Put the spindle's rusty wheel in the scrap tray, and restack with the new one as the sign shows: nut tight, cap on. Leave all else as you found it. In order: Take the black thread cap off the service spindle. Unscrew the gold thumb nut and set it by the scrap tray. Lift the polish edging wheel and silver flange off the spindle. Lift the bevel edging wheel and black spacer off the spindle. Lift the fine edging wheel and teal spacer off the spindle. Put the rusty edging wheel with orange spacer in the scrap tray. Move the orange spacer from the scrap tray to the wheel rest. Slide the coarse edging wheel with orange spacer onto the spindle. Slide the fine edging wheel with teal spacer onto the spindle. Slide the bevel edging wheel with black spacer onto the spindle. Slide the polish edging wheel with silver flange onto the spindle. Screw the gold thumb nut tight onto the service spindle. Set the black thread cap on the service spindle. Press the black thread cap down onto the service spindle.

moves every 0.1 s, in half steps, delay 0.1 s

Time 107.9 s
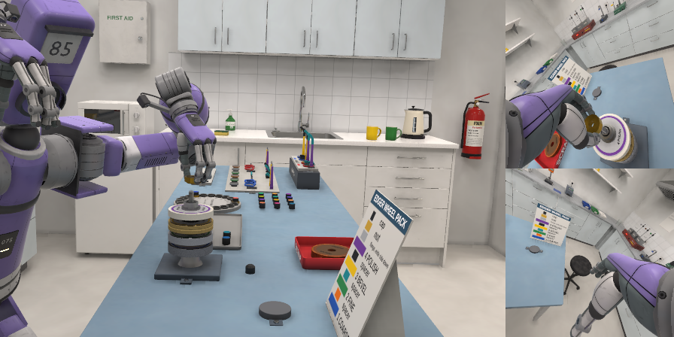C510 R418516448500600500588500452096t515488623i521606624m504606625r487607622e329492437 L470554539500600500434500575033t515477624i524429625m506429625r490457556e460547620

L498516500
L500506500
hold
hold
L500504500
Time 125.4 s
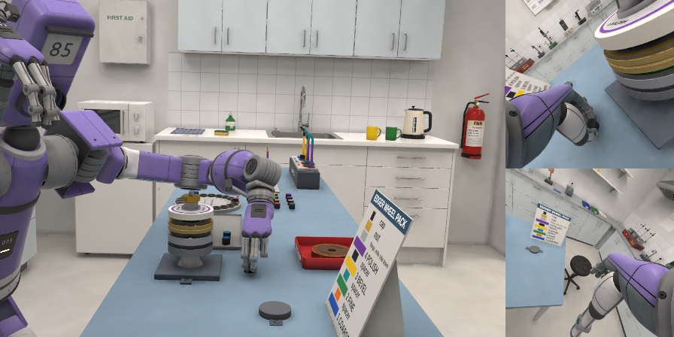C510 R418516448500600500588500452096t515488623i521606624m504606625r487607622e329492437 L504600537500600500507500600015t516468624i524437625m506439625r490459562e462564616

L488430499r500500497
L478418501
L466406504i499506499r500499497
L454402504
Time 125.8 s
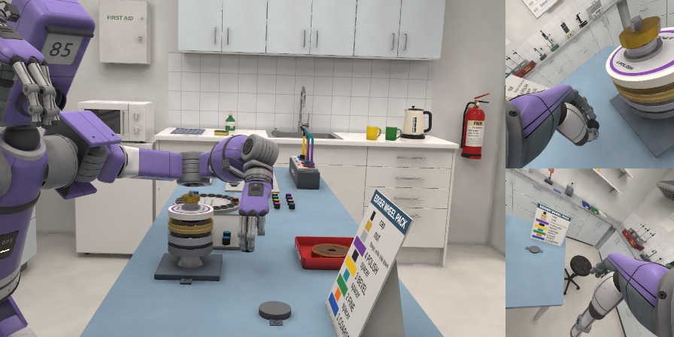C510 R418516448500600500588500452096t515488623i521606624m504606625r487607622e329492437 L499582537500600499507501600015t516468624i524438625m506439625r490459558e463560616

L446408503
L438412504r500499499e499468506
L430416505e495466511
L424426505
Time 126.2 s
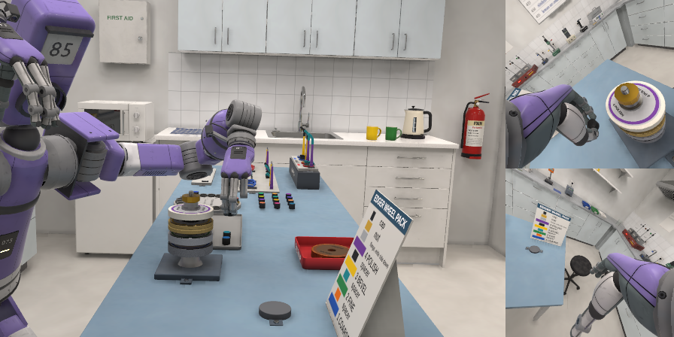C510 R418516448500600500588500452096t515488623i521606624m504606625r487607622e329492437 L488565538501600500507500600015t516468624i524438625m506439625r490458556e462553618

L426440505
L434460504
L442480503500500502500
L462500503
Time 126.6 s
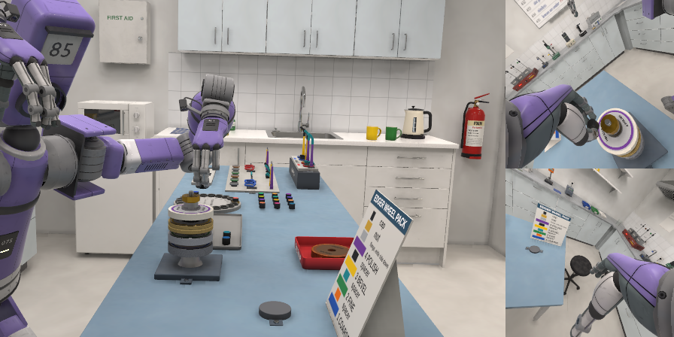C510 R418516448500600500588500452096t515488623i521606624m504606625r487607622e329492437 L473554539501600500507500600015t516468624i524438625m506439625r490458556e461550620

L484512500
L496512500
L500506500
hold
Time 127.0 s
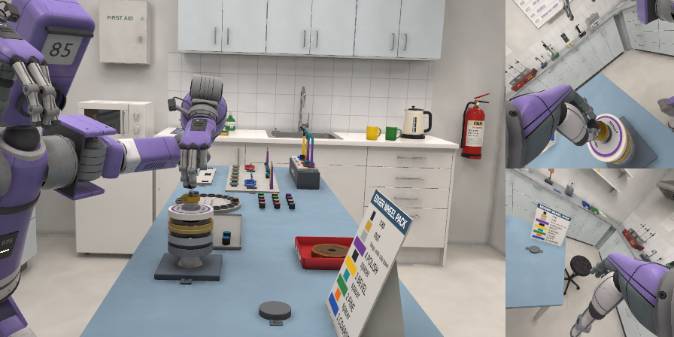C510 R418516448500600500588500452096t515488623i521606624m504606625r487607622e329493437 L470556539500600500507500600015t516468624i524438625m506439625r490458556e460550621

hold
L502504500
L502510500
L502512500
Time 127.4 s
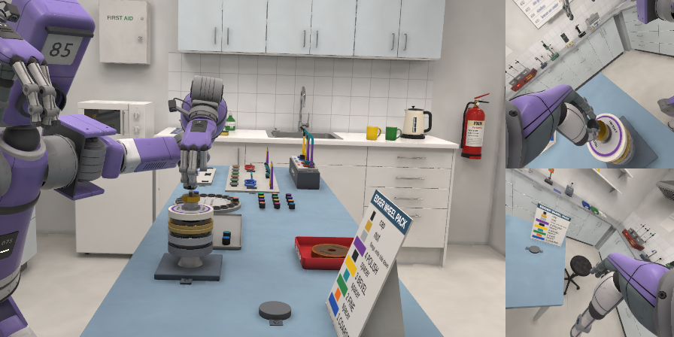C510 R418516448500600500588500452096t515488623i521606624m504606625r487607622e329493437 L470557539500600500507500600015t516468624i524438625m506439625r490458556e459550622

L500512502
L500510502
L500510500
L500510498
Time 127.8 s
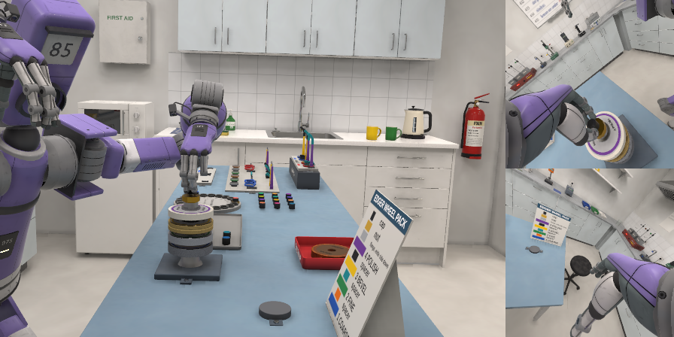C510 R418516448500600500588500452096t515488623i521606624m504606625r487607622e329493437 L470559539500600500507500600015t516468624i524438625m506439625r490458556e458551623

L500510500
hold
L500506500
hold
hold
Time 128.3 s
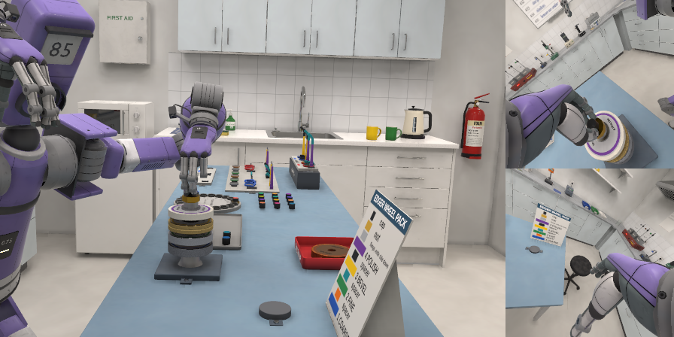C510 R418516448500600500588500452096t515488623i521606624m504606625r487607622e329493437 L470560539500600499507501600015t515468624i523438625m506439625r490458556e458551623

L500506500t500492498i499504499m500503499r500499500
Lt500497500i500501500m500501500r500499500
Lt500501500i500499500m500499500r500501500
Lt500501500i500499500r500501500
Lt500502500i500498500m500498500
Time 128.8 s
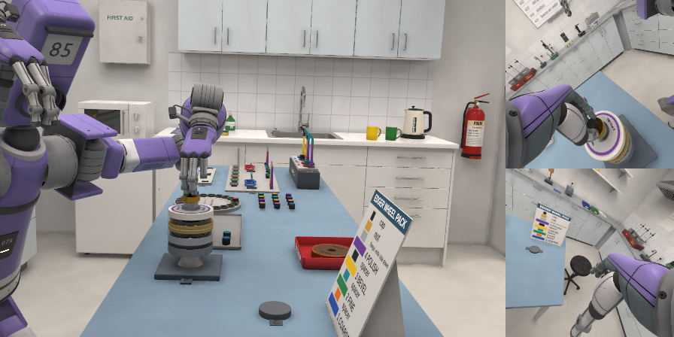C510 R418516448500600500588500452096t515488623i521606624m504606625r487607622e329493437 L470560539500600500507500600017t515470624i524437625m506438625r490458556e458551623

Lt500502500i500497500m500497500
Lt500505500i500493500m500493500r500500502
L500500500t500505500i500492500r500501505
L500486500i500492500r500501505
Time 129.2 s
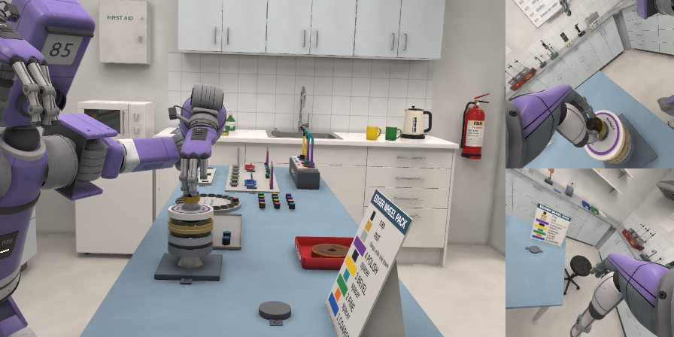C510 R418516448500600500588500452096t515488623i521606624m504606625r487607622e329493437 L470560539500600500507500600027t515474624i523431625m506432625r490458558e457551624

L500472498i500497500m500498501r500501506
L500470498t500501500i500501500r500501505
L500476498
L500486500r500500502
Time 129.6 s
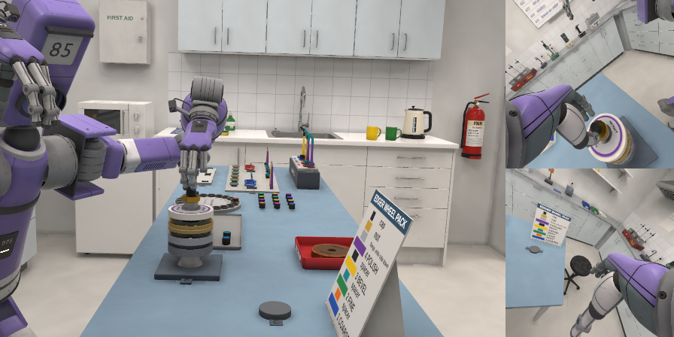C510 R418516448500600500588500452096t515488623i521606624m504606625r487607622e329493437 L470554539500600500507500600031t515476624i523430625m506430626r490460565e460550621

Lr500500501
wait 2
Lt500496500i500504500m500506500
hold
Lt500496500i500504500m500506500
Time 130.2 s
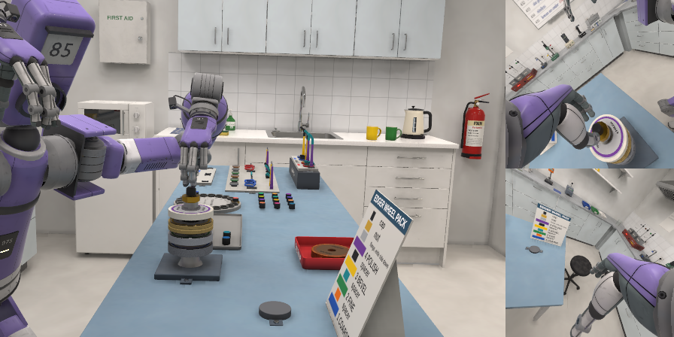C510 R418516448500600500588500452096t515488623i521606624m504606625r487607622e329493437 L470554539500600500507500600027t515474624i523432625m506433626r490460566e461550620

Lt500496500i500504500m500506499
Li500504500m500506500
Lt500496500i500504500m500505500
Lt500496500i500504500m500505500
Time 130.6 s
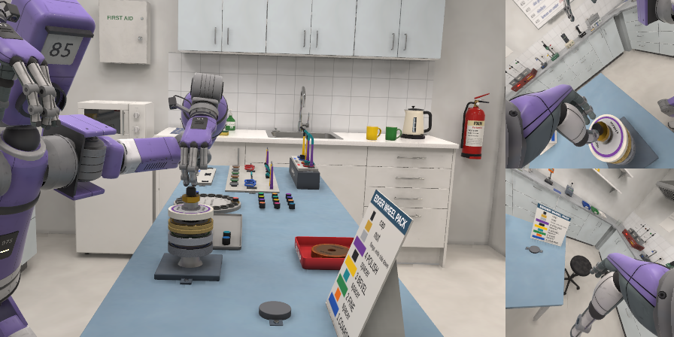C510 R418516448500600500588500452096t515488623i521606624m504606625r487607622e329493437 L470554539500600500507500600016t515470624i523437625m506440625r490460566e461550620

Lt500496500i500504500m500503500
Lt500496500i500505500
Lt500496500i500504500
Lt500496499i500502499m500503499
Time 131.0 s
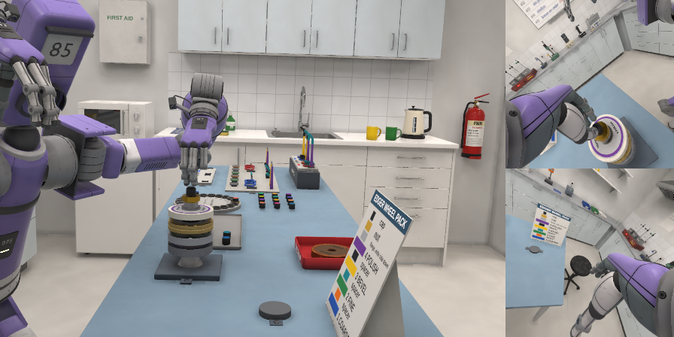C510 R418516448500600500588500452096t515488623i521606624m504606625r487607622e329493437 L470554539500600500507500600007t515465624i523442625m506444625r490460566e461550620

Lt502483494i499508497m499509496r500500498
L500502500t500497499i500501500m500501499r500500501
L500508500t501489496i499506499m500504498r500500499
L500512500t501489496i499506498m500504498r500500497
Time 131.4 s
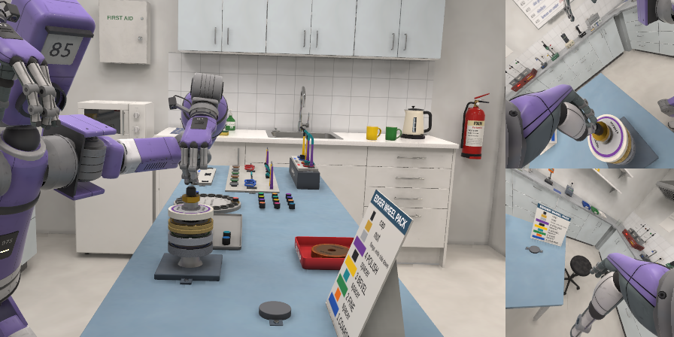C510 R418516448500600500588500452096t515488623i521606624m504606625r487607622e329493437 L470555539500600500507500600000t516457622i523446625m506448624r490460565e460550621

L500512500t499505503i500498501m500496502r500500501
L500510500t499507503r500500502
L500514500t499509503i500498501
L500518500t499510503
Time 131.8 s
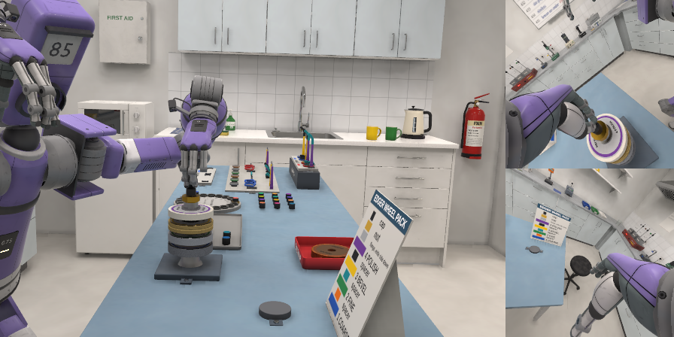C510 R418516448500600500588500452096t515488623i521606624m504606625r487607622e329492437 L470556539500600499506501600000t516455622i523444626m506447624r490460566e460550621

L502522500t499511503
L502526500t499512503m501495502
L502528500t498513503
L502530500t498514504m500499501
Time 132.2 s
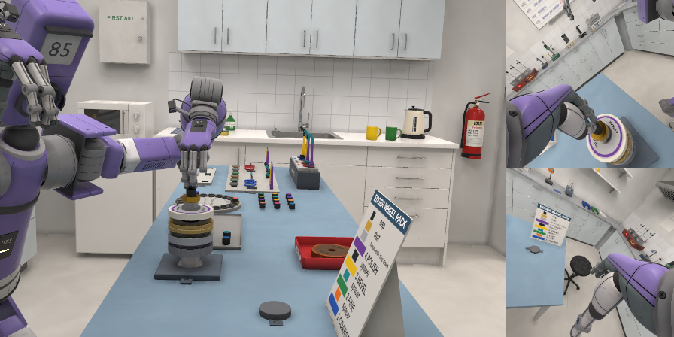C510 R418516448500600500588500452096t515488623i521606624m504606625r487607622e329492437 L470556539500600499506501600000t516456622i523444626m506443626r490460566e459551622

L502532500t498515504m500501500
Lt498516505
Lt498518505m500501499
Lt498519505
Lt498520505
Lt499521504
L502526502t499528503i500495500m500495500
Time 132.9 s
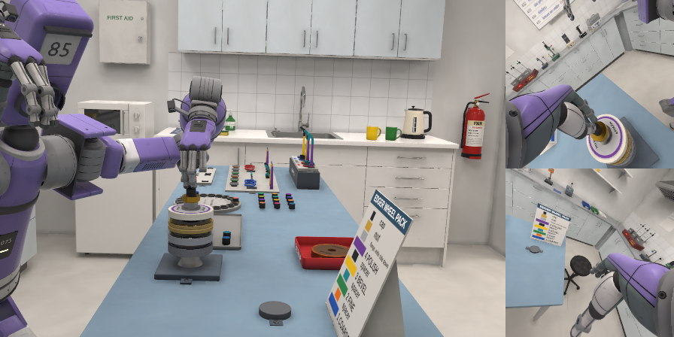C510 R418516448500600500588500452096t515488623i521606624m504606625r487607622e329493437 L470556539501600499506501600000t515457623i523444626m506444625r490460566e459551621

L502512502t499536502i500489500m500489500
L503488506t500545500i500484500m500484500
L503456512t500531498i500482500m500482500
L500430520t500507498i500482500m500482500
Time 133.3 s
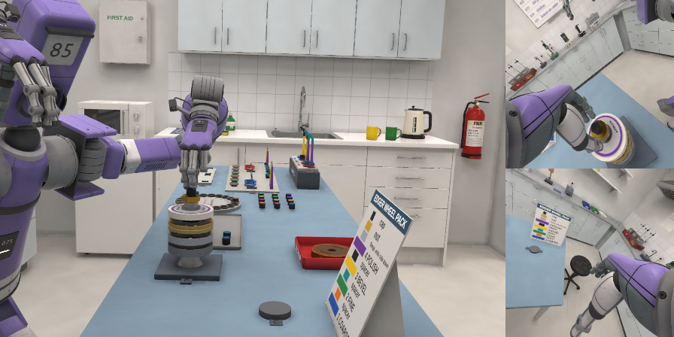C510 R418516448500600500588500452096t515488623i521606624m504606625r487607622e329493437 L470552540500600500507500600054t515498624i523428626m506428625r490460566e461550620

L500424532t501499500i500482500m500482500e512474484
L503428538t501503501i500482500m500483500e507472491
L502438536t500510500i500483499m500483500
L501454526t500514499i500486499m500483500
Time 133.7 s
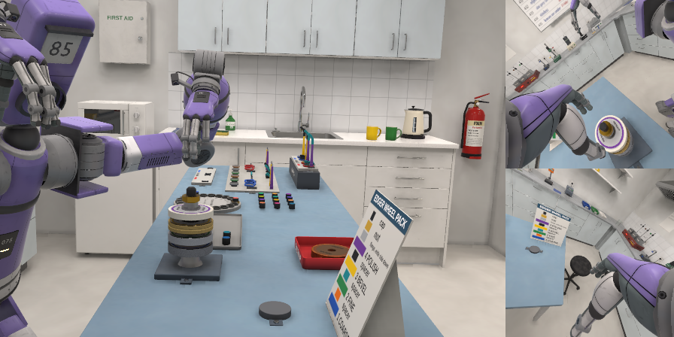C510 R418516448500600500588500452096t515488623i521606624m504606625r487607622e329492437 L471537547500600499507501600081t516502624i524405626m506406625r490460566e463545617

L500466514m500488500
L501480506t500506499i500494499
hold
hold
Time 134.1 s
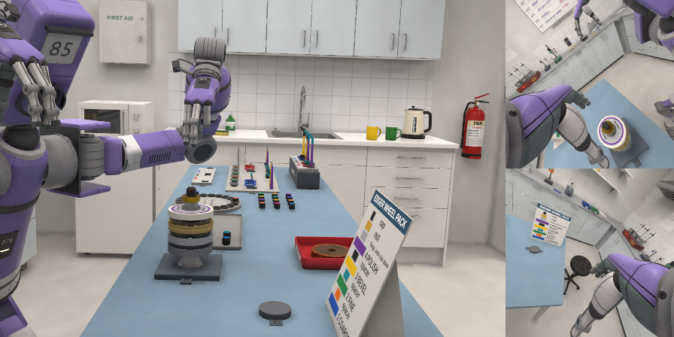C510 R418516448500600500588500452096t515488623i521606624m504606625r487607622e329492437 L471533549500600500507500600096t515512623i524395624m507394625r490460566e464543615

L500500500
hold
hold
hold
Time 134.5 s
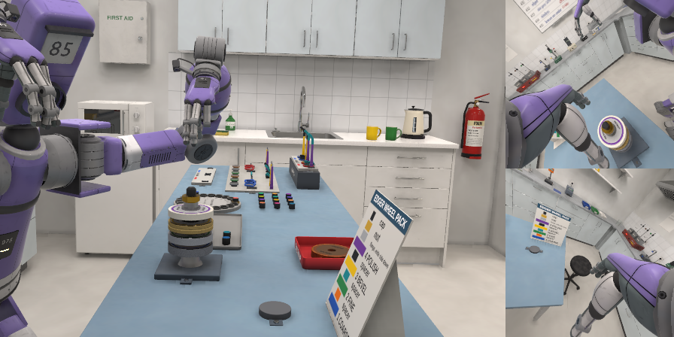C510 R418516448500600500588500452096t515488623i521606624m504606625r487607622e329492437 L471532549500600500507500600096t515512623i524394624m507394625r490460566e464543615

hold
hold
hold
hold
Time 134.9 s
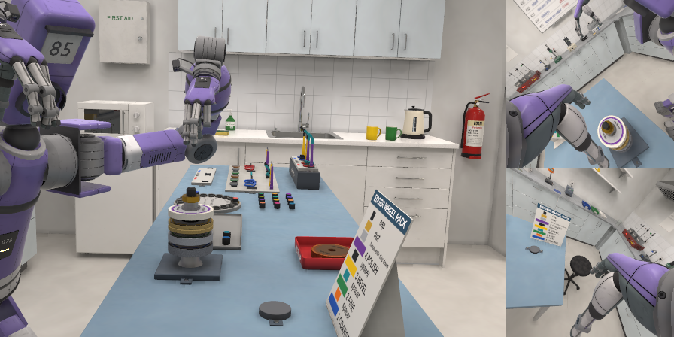C510 R418516448500600500588500452096t515488623i521606624m504606625r487607622e329492437 L471532549500600500507500600096t515512623i524394624m507394625r490460566e464543615

done
